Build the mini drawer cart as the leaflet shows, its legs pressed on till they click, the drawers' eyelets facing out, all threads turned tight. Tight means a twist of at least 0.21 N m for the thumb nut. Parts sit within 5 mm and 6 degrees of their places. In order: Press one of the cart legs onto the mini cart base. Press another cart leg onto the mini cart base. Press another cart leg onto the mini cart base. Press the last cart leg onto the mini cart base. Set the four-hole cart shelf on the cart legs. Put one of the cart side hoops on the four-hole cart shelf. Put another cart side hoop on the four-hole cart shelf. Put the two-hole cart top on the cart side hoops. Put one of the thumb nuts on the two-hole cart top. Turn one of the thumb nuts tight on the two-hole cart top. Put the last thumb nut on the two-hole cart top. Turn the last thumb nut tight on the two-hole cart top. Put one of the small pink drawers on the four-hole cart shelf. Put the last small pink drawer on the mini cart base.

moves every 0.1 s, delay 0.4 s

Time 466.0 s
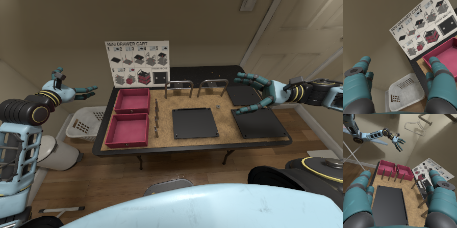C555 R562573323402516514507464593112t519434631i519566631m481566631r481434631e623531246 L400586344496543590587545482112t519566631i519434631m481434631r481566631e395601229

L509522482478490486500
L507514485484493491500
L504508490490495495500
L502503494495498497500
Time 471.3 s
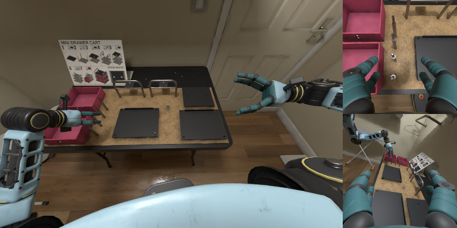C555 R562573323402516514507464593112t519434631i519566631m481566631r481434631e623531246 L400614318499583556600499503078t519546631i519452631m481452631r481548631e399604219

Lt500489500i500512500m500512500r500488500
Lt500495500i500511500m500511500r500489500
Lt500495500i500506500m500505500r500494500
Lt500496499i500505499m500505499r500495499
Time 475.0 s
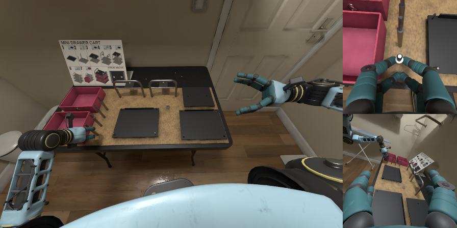C555 R562573323402516514507464593112t519434631i519566631m481566631r481434631e623531247 L398629311496584554600500508007t519510631i519487631m481495630r481505630e405607210

L546490525500510500500
L549492526500511499500
L550493527500511499500
L551493527501512499500
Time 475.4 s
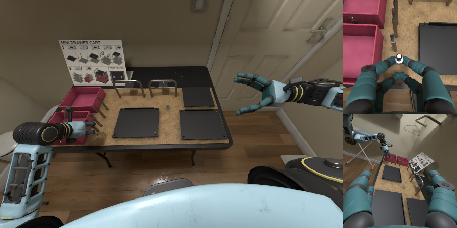C555 R562573323402516514507464593112t519434631i519566631m481566631r481434631e623531247 L405621316498584554600500504007t519510631i519487632m481495630r481505630e402606217

L551494527501512500500
L551494527501512500500
L551494527501511499500
L551493527500511499500
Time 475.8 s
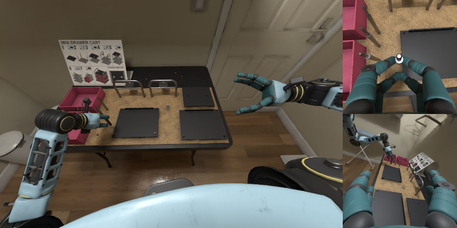C555 R562573323402516514507464593112t519434631i519566631m481566631r481434631e623531246 L420619324504585553600500492007t519510631i519487632m481495630r481505630e404607228

L551493527500511499500
L551493528501512500500
L551494528501512500500
L551494527501512499500
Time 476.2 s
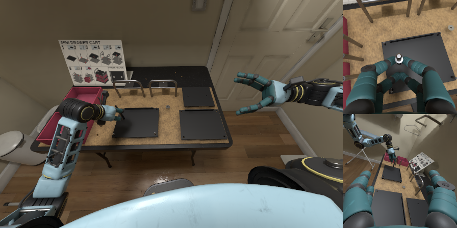C555 R562573323402516514507464593112t519434631i519566631m481566631r481434631e623531246 L436617333511585552598500480007t519510631i519487632m481495630r481505630e409608241

L551493527501511499500
L551494527501511499500
L550496527501511499500e526487532
L547501525501510499500e524487528
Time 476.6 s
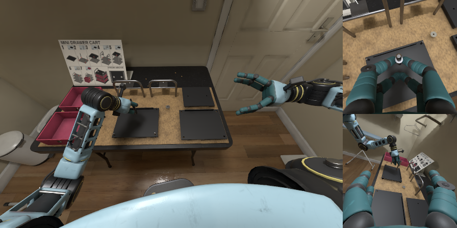C555 R562573322402516514507464593112t519434631i519566631m481566631r481434631e623531246 L452615342517585550595500468007t519510631i519487632m481495630r481505630e416606253

L535509518501508500500
L522515511
L511514504
hold
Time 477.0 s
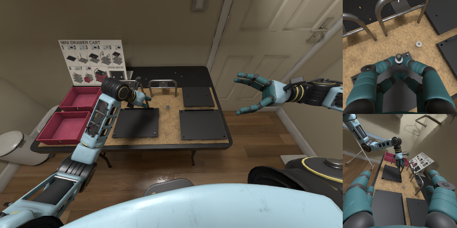C555 R562573322402516514507464593112t519434631i519566631m481566631r481434631e623530246 L468614351523585548591499458007t519510631i519487632m481495630r481505630e424603263

hold
hold
Lt500479489i500536478
hold
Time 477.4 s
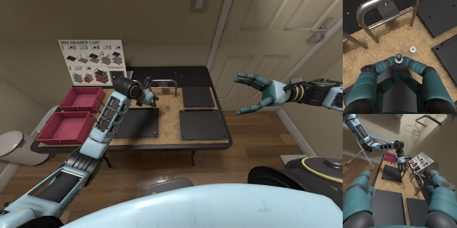C555 R562573322402516514507464593112t519434631i519566631m481566631r481434631e623530246 L474618354525584548589500454007t519510631i519487632m481495630r481505630e427602265

L499500499
L500502499
L502505499
L502507499
L502508498
L501508498
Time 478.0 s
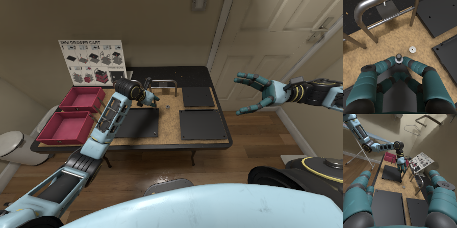C555 R562573322402516514507464593112t519434631i519566631m481566631r481434631e623531246 L474619354525584548589500454007t518510631i519487632m481495630r481505630e427602265

L500508498
hold
hold
hold
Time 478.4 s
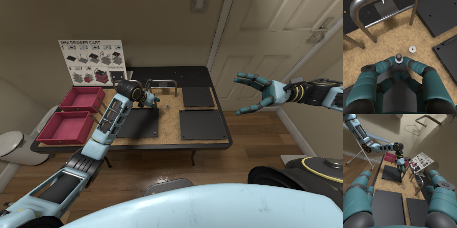C555 R562573322402516514507464593112t519434631i519566631m481566631r481434631e623531246 L475621354525584548589500454007t518510631i519487632m481495630r481505630e428603264

hold
L499504499
L499508499
L499512499
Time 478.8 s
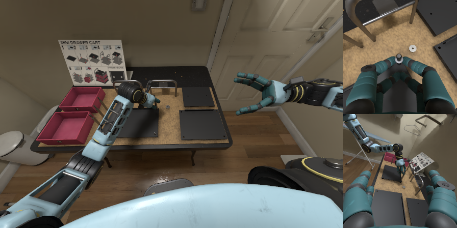C555 R562573322402516514507464593112t519434631i519566631m481566631r481434631e623531246 L475623354525584548589500454007t518510631i519487632m481495630r481505630e428603264

L499512499
L499512499
L500511499
L499512500
L499512500
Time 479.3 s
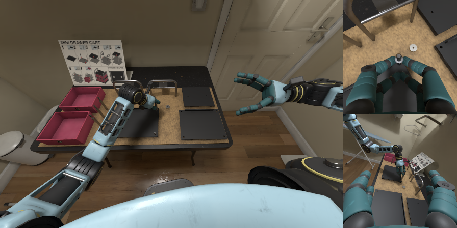C555 R562573322402516514507464593112t519434631i519566631m481566631r481434631e623531246 L475626354525584548589500454007t519510631i519487632m481495630r481505630e428604263

Lt500478488
hold
L499506500
L499502500
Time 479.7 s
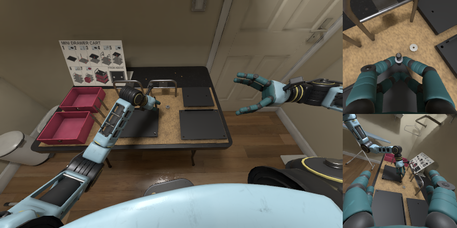C555 R562573323402516514507463593112t519434631i519566631m481566631r481434631e623531247 L475627355525583549589500454007t519510630i519487632m481495630r481505630e428605263

L499499500
L499496500
L499496500
L499495499
hold
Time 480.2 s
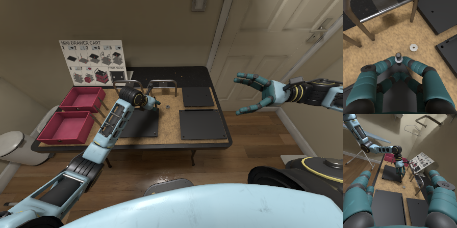C555 R562573323402516514507464593112t519434631i519566631m481566631r481434631e623531247 L474626354525583549589501454007t519510630i519487632m481495630r481505630e428605263

L500496498
hold
hold
hold
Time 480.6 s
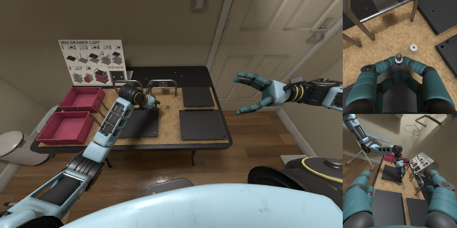C555 R562573322402516514507464593112t519434631i519566631m481566631r481434631e623530246 L474625354525584548589500454007t519510630i519487632m481495630r481505630e428604263

hold
hold
L500501499t500489495i500520491m500515492r500485492
L500503499t499500500i500501500m500499500r500499500
L500504499t500502500i500498500m500498500r500502500
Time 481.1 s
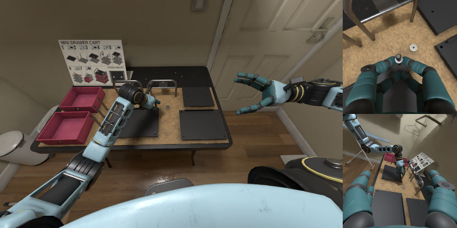C555 R562573322402516514507464593112t519434631i519566631m481566631r481434631e623530246 L475625354525584548589500454007t519510630i519487632m481495630r481505630e428604263

L499502499t500504500i500496500m500496500r500504500
Lt500510500i500490499m500488500r500513500
Lt500516500i500486499m500484501r500516501
Lt500511500i500492499m500485501r500515501
Lt500505500
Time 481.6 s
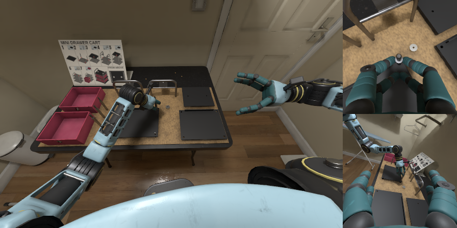C555 R562573322402516514507464593112t519434631i519566631m481566631r481434631e623531246 L475626354525584548589500454013t518513631i519484632m481492630r481508630e428604263

L499497498i500501500m500495500
L498486496i500501500
L495473494
L483467489500497500500
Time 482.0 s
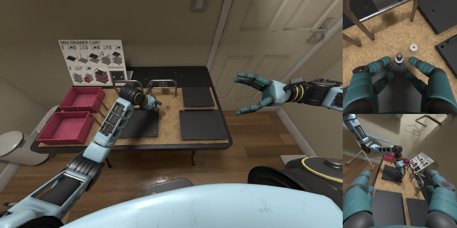C555 R562573322402516514507464593112t519434631i519566631m481566631r481434631e623531246 L475626354525584548589500454036t518526631i519474631m481477631r481523631e428604263

L468469484500494500500
L451479480500489500500e473503484
L439489476499486500500
L432496475499485500500
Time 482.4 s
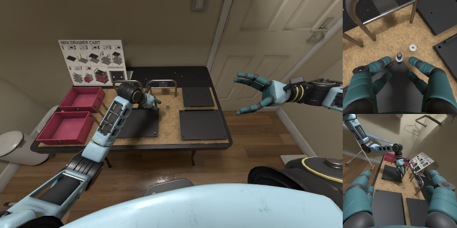C555 R562573322402516514507464593112t519434631i519566631m481566631r481434631e623531246 L473620352525584548589500454035t518525631i519474631m481475631r481525631e427604263

L429499474499484500500
L428501474500483500500
L428501474500483500500
L428501474499483501500
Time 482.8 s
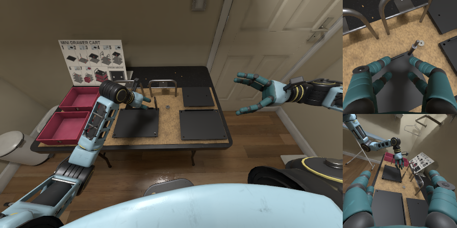C555 R562573322402516514507464593112t519434631i519566631m481566631r481434631e623531246 L457615346519584551594500466035t518525631i519474631m481475631r481525631e418605257

L428500474499483501500e473497466
L428500474499483501500
L428500474499483501500
L429502475499483501500
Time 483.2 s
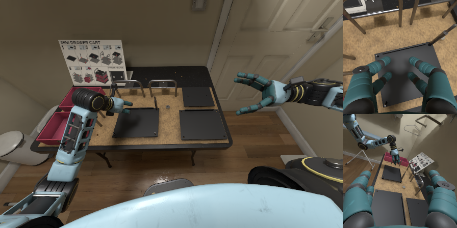C555 R562573322402516514507464593112t519434631i519566631m481566631r481434631e623531246 L435615338510584553599499483035t518525631i519474631m481475631r481525631e410607245

L433504476500484500500
L445509480500487501500
L460513485500491501500
L476512491500494501500
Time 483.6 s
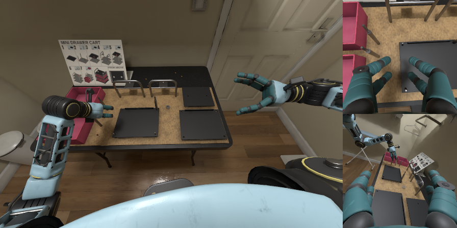C555 R562573322402516514507464593112t519434631i519566631m481566631r481434631e623531246 L412615331500584554600499501035t518525631i519474631m481475631r481525631e403605235

hold
hold
hold
hold
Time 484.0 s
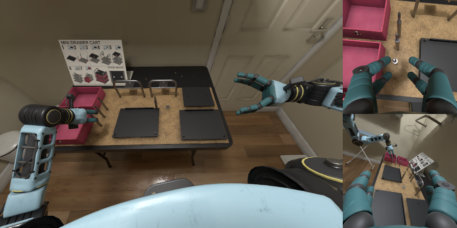C555 R562573323402516514507464593112t519434631i519566631m481566631r481434631e623531246 L398618326494584553599499512035t518525631i519474631m481475631r481525631e401605227

hold
L500508500
L501515501
L501522502
L501524502
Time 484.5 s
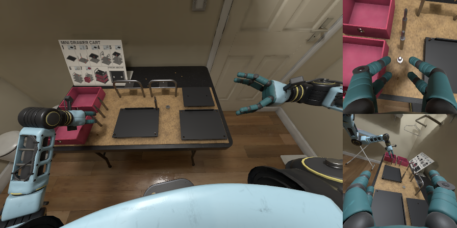C555 R562573323402516514507464593112t519434631i519566631m481566631r481434631e623531246 L397619325493584553599500514035t518525631i519474631m481475631r481525631e401605226

L501523501500500500500
L501520501
L501514500
hold
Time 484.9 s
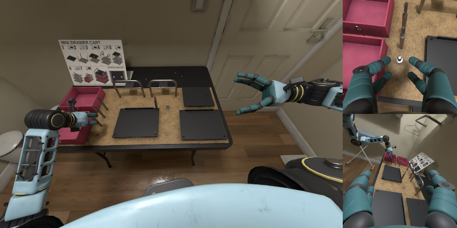C555 R562573323402516514507464593112t519434631i519566631m481566631r481434631e623531246 L397625326493584553599500514035t518525631i519474631m481475631r481525631e402606225

hold
L499500499
hold
hold
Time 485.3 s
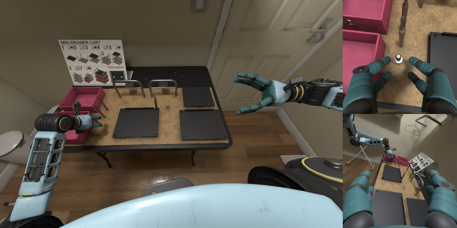C555 R562573323402516514507464593112t519434631i519566631m481566631r481434631e623531246 L397630326493584553599500514035t518525631i519474631m481475631r481525631e404607224

hold
Lt500495500i500505500m500505500r500494500
hold
Li500505500m500505500
Lt500495500i500505500m500505500r500494500
Lt500495500i500505500m500505500r500494500
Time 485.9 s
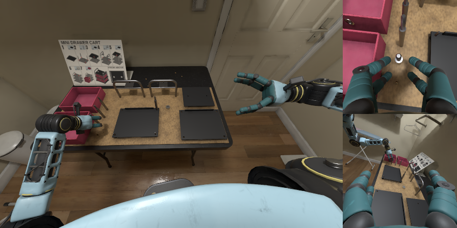C555 R562573323402516514507464593112t519434631i519566631m481566631r481434631e623531246 L397630326493584553599500514033t518524631i519475631m481476631r481524631e404607224

Li500505500m500505500r500494500
Lt500495500i500505500m500505500r500494500
Lt500495500i500505500m500505500r500494500
Li500505500m500505500r500494500
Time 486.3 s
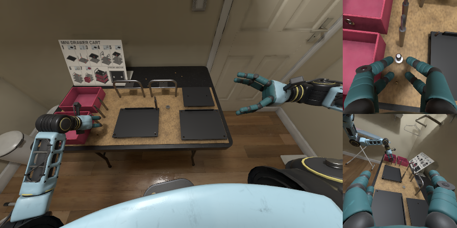C555 R562573323402516514507464593112t519434631i519566631m481566631r481434631e623531246 L397630326493584553599500514021t518518631i519481631m481482631r481517631e404607224

Li500503500m500505500r500494500
Lt500501500i500500499m500505500r500494500
Li500500499m500505500
Lm500505500
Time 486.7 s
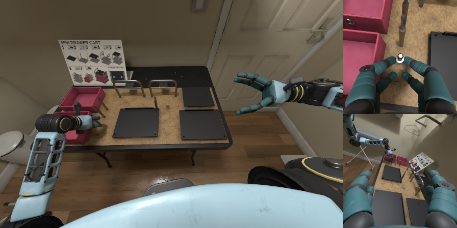C555 R562573323402516514507464593112t519434631i519566631m481566631r481434631e623531246 L397630326493584553599500514012t518513631i519485632m481487631r481510631e404607224

Lt500498499i500503499m500501499r500498499
Lt500490496i500515494m500513493r500486492
Lt500482492i500526487m500524485r500475484
L500498499t500478489i500532481m500530480r500469478
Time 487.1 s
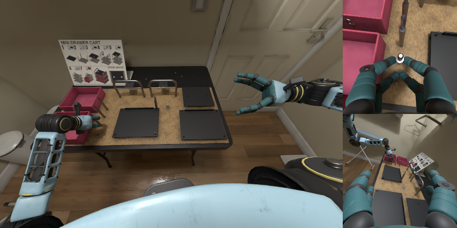C555 R562573323402516514507464593112t519434631i519566631m481566631r481434631e623531246 L397630326493584553599500514013t518514631i519485631m481492632r481506632e404607224

L500491499
L501482501t500480490
L507473507e494494517
L515469515
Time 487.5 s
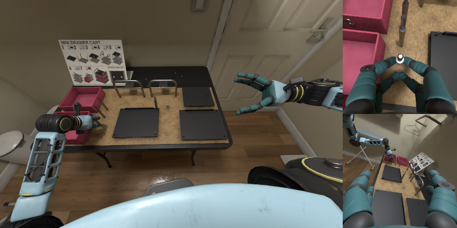C555 R562573323402516514507464593112t519434631i519566631m481566631r481434631e623531246 L397630326493584553599500514008t518511630i519487631m481494630r481504630e404607224

L526471526
L535477534
L540482540
L543484542500499500500
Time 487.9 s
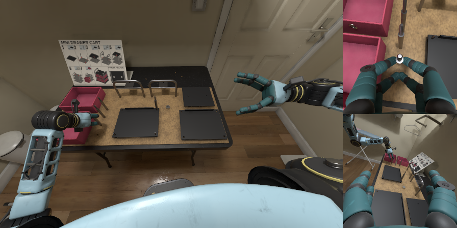C555 R562573323402516514507464593112t519434631i519566631m481566631r481434631e623531246 L399624328493584553599500514007t518511630i519487631m481494630r481503630e403606228

L543486542
L541490540
L532501530
L521511520
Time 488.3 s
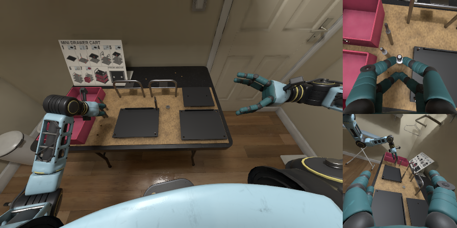C555 R562573323402516514507464593112t519434631i519566631m481566631r481434631e623531246 L410618340493585553599500514007t518511630i519487631m481494630r481503630e406605243

L511513509
L504509503
hold
hold
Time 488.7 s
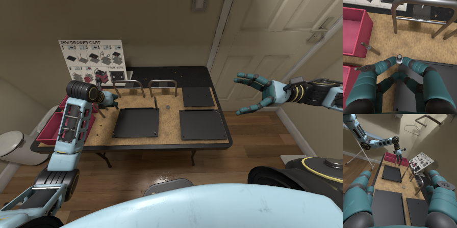C555 R562573322402516514507464593112t519434631i519566631m481566631r481434631e623531246 L421617351492585552599500515007t518511630i519487631m481494630r481503630e413604254

hold
hold
L500504499500500499500
L501507499
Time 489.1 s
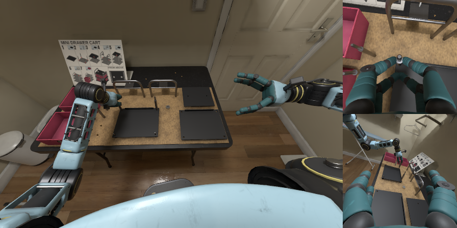C555 R562573322402516514507464593112t519434631i519566631m481566631r481434631e623531246 L423619352492585553599500515007t518511630i519487631m481494630r481503630e414604255

L501510499499500499500
L501513499499500499500
hold
L499512500
L498512500
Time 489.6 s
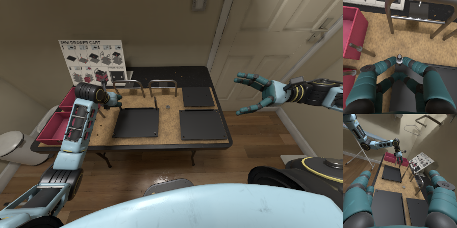C555 R562573322402516514507464593112t519434631i519566631m481566631r481434631e623531246 L423620352493584553599499515007t518511630i519487630m481494630r481503630e414605254

hold
hold
hold
L498507501
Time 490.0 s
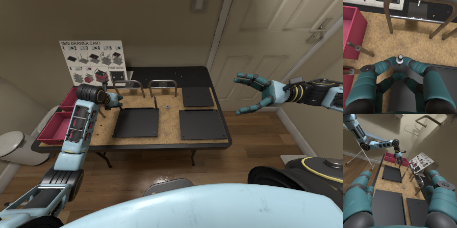C555 R562573323402516514507463593112t519434631i519566631m481566631r481434631e622531247 L423620353493584554599499515007t519511630i519488630m481494630r481503630e414605255

L498503501
L498500501
L499498501
L499498500
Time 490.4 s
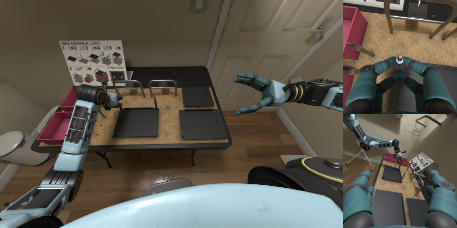C554 R562573323402516514507463593112t519434631i519566631m481566631r481434631e623531247 L423620353493584554599499515007t519511630i519488630m481494630r481503630e414605255

hold
hold
hold
hold
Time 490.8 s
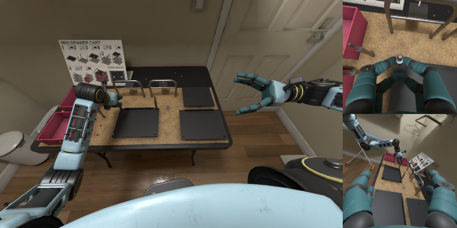C555 R562573323402516514507464593112t519434631i519566631m481566631r481434631e623531246 L423620352493585553599499515007t518511630i519488630m481494630r481503630e414605255

L499498499501500500500
L499498499503500500500
L499500499
L499503499503500500500e496501495
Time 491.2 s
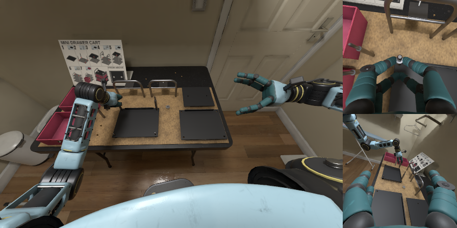C555 R562573322402516514507464593112t519434631i519566631m481566631r481434631e623531246 L423619352493585552599499515007t518511630i519487630m481494630r481503630e414604255

L499506499
L499507499
L499506499
hold
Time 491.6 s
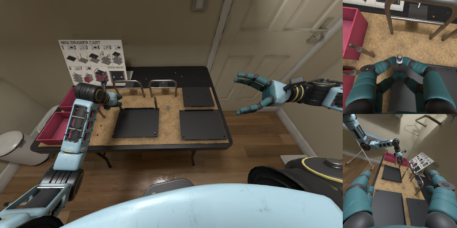C555 R562573322402516514507464593112t519434631i519566631m481566631r481434631e623531246 L423620352493584554599498515007t518511630i519487630m481494630r481503630e414605254

hold
hold
hold
L500504499
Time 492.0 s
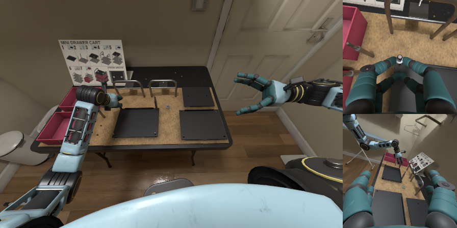C555 R562573322402516514507464593112t519434631i519566631m481566631r481434631e623531246 L423621352493583555599498515007t518511630i519487630m481494630r481503630e413605253

L500508499
L500512499
L499513499
L499512499
L499513499
L499513500
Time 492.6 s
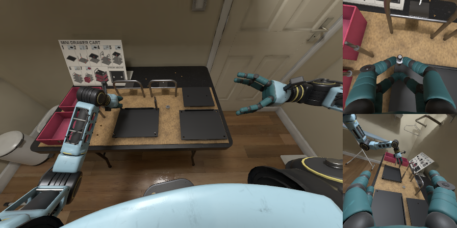C555 R562573322402516514507464593112t519434631i519566631m481566631r481434631e623531246 L423623352493583555599498515007t518511630i519487630m481494630r481503630e414606252

L499513500
L499513500
L499512500
L499508500
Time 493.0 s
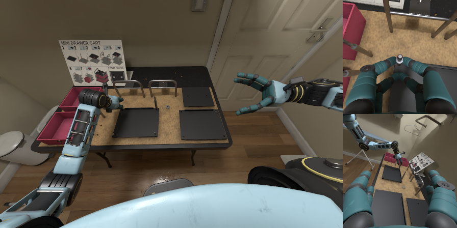C555 R562573323402516514507463593112t519434631i519566631m481566631r481434631e623531247 L422625353493582556599498515007t519511630i519487630m481494630r481503630e413606252

L499503500
L499500500
L499498500
L500497499
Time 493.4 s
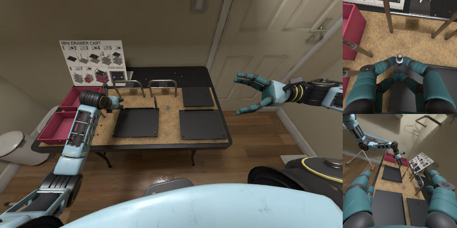C555 R562573323402516514507463593112t519434631i519566631m481566631r481434631e623531247 L422625353493582557599498515007t519511630i519487630m481494630r481503630e413607252

L500497499
L500497499
hold
hold
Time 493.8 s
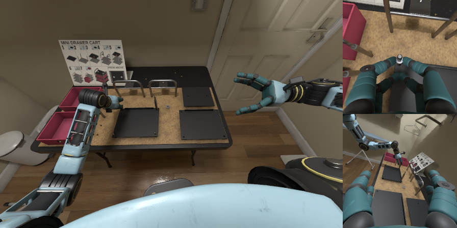C555 R562573323402516514507464593112t519434631i519566631m481566631r481434631e623531246 L423624352493583555599498515007t518511630i519487630m481494630r481503630e414606252

hold
hold
hold
L499496499
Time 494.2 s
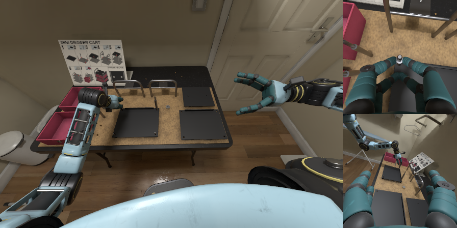C555 R562573322402516514507464593112t519434631i519566631m481566631r481434631e623531246 L423624352493583555599498515007t518511630i519487630m481494630r481503630e414606252

L499494499
hold
hold
hold
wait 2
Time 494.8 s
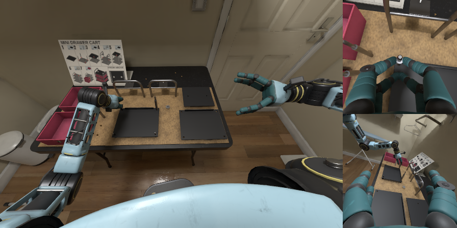C555 R562573322402516514507464593112t519434631i519566631m481566631r481434631e623531246 L423623352493583555599498515007t518511630i519487630m481494630r481503630e414606252

L500501499
L500504499
hold
L500503498
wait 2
